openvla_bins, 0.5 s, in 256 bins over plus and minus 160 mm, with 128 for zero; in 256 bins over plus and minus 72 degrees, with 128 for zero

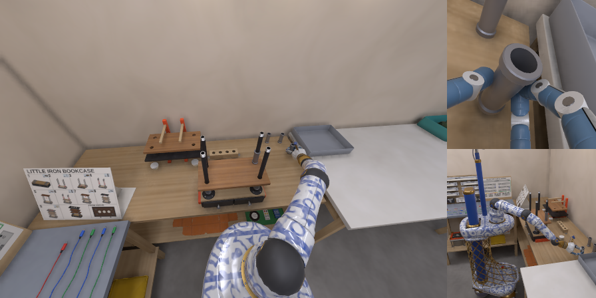R 521 0 1100, 12 -36 93, 99 10 -9, 16, tips 0 -37 146, 6 2 147, -5 1 147. Base. Head -6 46. Camera 1609, 0 -70 -72

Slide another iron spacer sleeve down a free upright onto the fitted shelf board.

100 80 77 128 119 118 41 128 128 128 128 128 128 128 128 128 128 128 128 128 128
